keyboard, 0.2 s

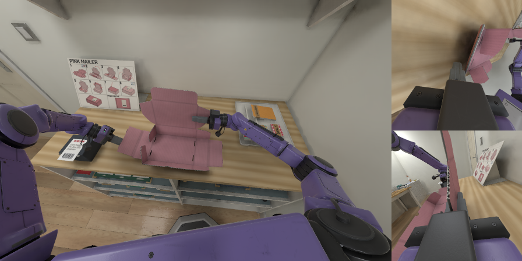R -5 474 449, -100 -6 7, 7 7 100, 6. L -361 573 363, 69 72 -2, 72 -69 -2, 0. Base. Head -8 52. Camera 1449, 0 79 61, 100 0 0

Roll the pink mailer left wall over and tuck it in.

R> a5 f2 l2 x6 L> d17 r20 s1
